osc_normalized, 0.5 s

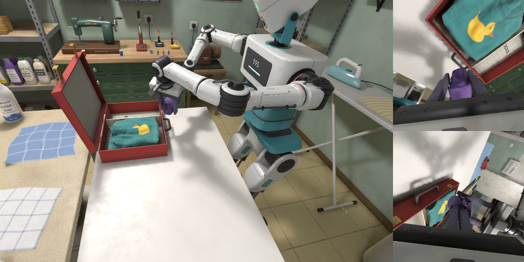R 486 -96 163, 51 78 -35, -11 46 88, 4. L 496 -77 145, -12 -33 -94, 83 -55 8, 55. Base. Camera 618 729 681, -24 -74 -63, -96 26 7

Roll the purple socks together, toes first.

[0.000, 0.000, 0.000, 0.000, 0.000, 0.000, 1.00, 0.000, 0.000, 0.000, 0.000, 0.000, 0.000, 0.21, 0.000, 0.000, 0.000]
